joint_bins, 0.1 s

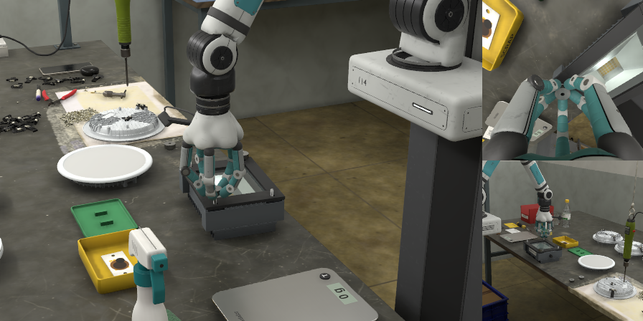R joints 0 29 118 0 33 -163, 518 0 103, 0 0 -100, -96 29 0, 21, tips 0 -18 146, 17 -6 146, 11 15 146, -11 15 146, -18 -6 146. Torso joints 677. Camera 1080 1187 716, -42 -82 -39, -89 46 0

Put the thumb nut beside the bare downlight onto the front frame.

128 129 128 128 127 128 9 128 128 128 128 128 128 128 128 128 128 128 128 128 128 128 128
